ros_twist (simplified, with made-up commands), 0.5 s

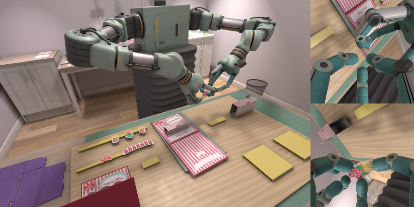R 425 -21 121, 4 70 -71, -89 -31 -35, 31, tips 0 -23 132, 21 12 132, -19 11 132. L 429 14 154, -5 -70 -71, -5 -71 70, 16, tips 0 16 147, 14 -8 146, -14 -8 147. Base. Camera 850 -472 459, -76 37 -53, 47 88 -6

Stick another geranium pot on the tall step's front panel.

right_twist: {linear: {x: 0.001, y: -0.003, z: -0.003}, angular: {x: 0.00, y: 0.00, z: 0.00}}
right_gripper: {position: 0.029}
right_thumb: {thumb_x: 0.000, thumb_y: 0.000, thumb_z: 0.000}
right_index: {index_x: 0.000, index_y: 0.000, index_z: 0.000}
right_middle: {middle_x: 0.000, middle_y: 0.000, middle_z: 0.000}
left_twist: {linear: {x: 0.000, y: 0.000, z: 0.000}, angular: {x: 0.00, y: 0.00, z: 0.00}}
left_gripper: {position: 0.017}
left_thumb: {thumb_x: 0.000, thumb_y: 0.000, thumb_z: 0.000}
left_index: {index_x: 0.000, index_y: 0.000, index_z: 0.000}
left_middle: {middle_x: 0.000, middle_y: 0.000, middle_z: 0.000}
cmd_vel: {linear: {x: 0.000, y: 0.000}, angular: {z: 0.000}}
